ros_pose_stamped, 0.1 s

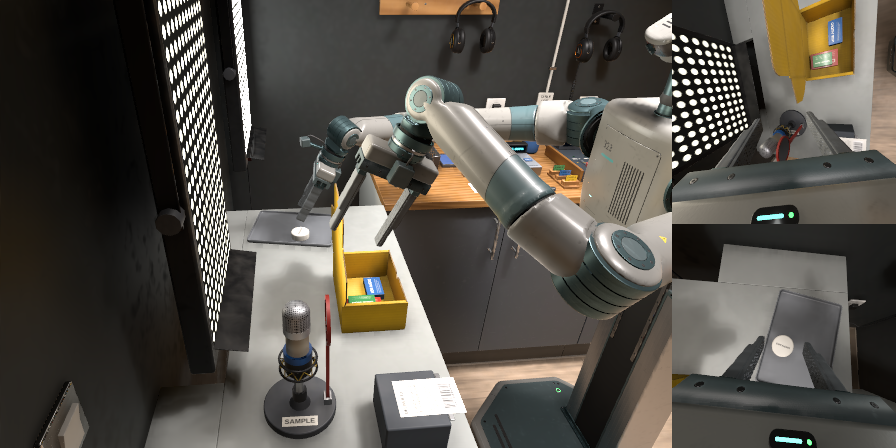R 826 -305 97, 44 -4 -90, -8 -100 0, 72. L 738 171 313, 42 -5 -90, -91 -1 -42, 81. Base. Camera 853 892 754, -9 -86 -51, -100 10 1
right_pose: {position: {x: 0.8263, y: -0.3054, z: 0.0973}, orientation: {x: 0.973, y: -0.040, z: 0.228, w: 0.010}}
right_gripper: {position: 0.0719}
left_pose: {position: {x: 0.7377, y: 0.1713, z: 0.3127}, orientation: {x: -0.690, y: 0.690, z: -0.171, w: 0.136}}
left_gripper: {position: 0.0815}
base: {forward: 0.0000, left: 0.0000, turn_left: 0.000}

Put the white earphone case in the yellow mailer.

right_pose: {position: {x: 0.8275, y: -0.3058, z: 0.0910}, orientation: {x: 0.973, y: -0.040, z: 0.228, w: 0.010}}
left_pose: {position: {x: 0.7376, y: 0.1713, z: 0.3128}, orientation: {x: -0.690, y: 0.690, z: -0.171, w: 0.135}}
